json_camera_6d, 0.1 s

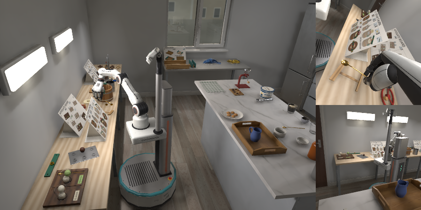R -636 -69 2411, -2 83 56, -33 52 -79, 0, tips 21 57 175, 30 79 177, 5 78 175, -16 62 160, -25 46 102. Base. Camera 1242, 1 -88 -47
{"arm": {"position": [-0.636, -0.069, 2.411], "rotation": [0.942, 0.204, -0.266, -0.335, 0.517, -0.788], "gripper": 0.000, "thumb": [0.021, 0.057, 0.175], "index": [0.030, 0.079, 0.177], "middle": [0.005, 0.078, 0.175], "ring": [-0.016, 0.062, 0.160], "little": [-0.025, 0.046, 0.102]}, "base": [0.000, 0.000, 0.000]}

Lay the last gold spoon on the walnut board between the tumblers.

{"arm": {"position": [-0.639, -0.107, 2.379], "rotation": [0.920, 0.271, -0.283, -0.386, 0.499, -0.776], "gripper": 0.000, "thumb": [0.021, 0.067, 0.172], "index": [0.030, 0.074, 0.176], "middle": [0.006, 0.073, 0.173], "ring": [-0.016, 0.062, 0.160], "little": [-0.024, 0.046, 0.102]}, "base": [0.000, 0.000, 0.000]}
